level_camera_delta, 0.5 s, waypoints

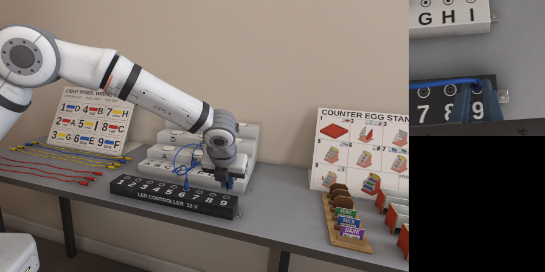R 77 338 670, 17 85 50, 95 -1 -31, 12. Base. Camera 427, 1 29 96, 100 -3 0

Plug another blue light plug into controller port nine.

R499507501501500500488 B500500499
